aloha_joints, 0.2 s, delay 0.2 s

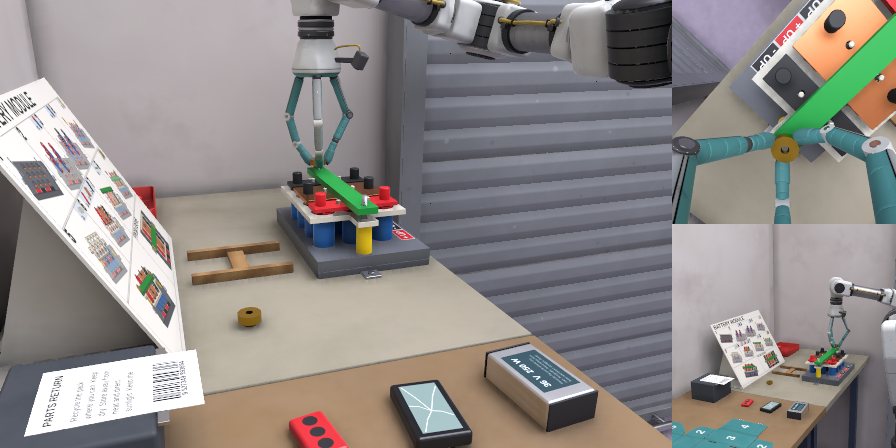R joints 84 96 -63 118 97 -102 11, 412 -551 112, 0 -1 -100, 98 21 0, 21, tips 0 -16 198, 17 7 198, -15 7 198. Torso joints 249. Base. Camera 709 390 320, -31 -90 -31, -94 33 -1
[1.465, 1.671, -1.099, 2.059, 1.690, -1.773, 0.189, 0.12, 0.000, -0.016, 0.198, 0.017, 0.007, 0.198, -0.015, 0.007, 0.198, 0.249, 0.000, 0.000, 0.000]

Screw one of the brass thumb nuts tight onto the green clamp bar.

[1.418, 1.670, -1.054, 2.059, 1.698, -1.765, 1.248, 0.03, 0.000, -0.004, 0.194, -0.003, 0.000, 0.191, 0.003, -0.002, 0.191, 0.249, 0.000, 0.000, 0.000]
